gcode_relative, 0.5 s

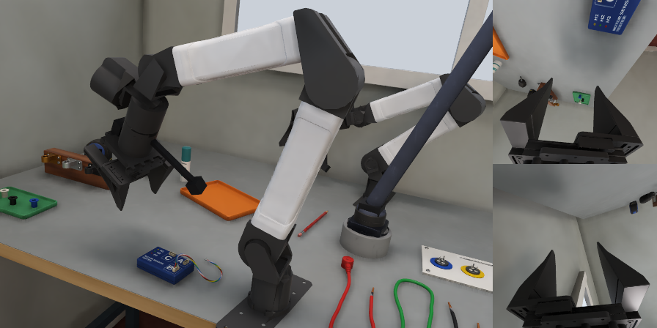R 350 -295 97, 94 4 -35, -2 100 9, 75. L 336 323 106, 48 -15 -86, 6 99 -14, 75. Camera -173 797 409, 49 -81 -31, -83 -55 10

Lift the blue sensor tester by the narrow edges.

T2 G91 G1 X-15.0 Y7.2 Z-6.6 A1.2 B20.8 C-1.2 S75.0
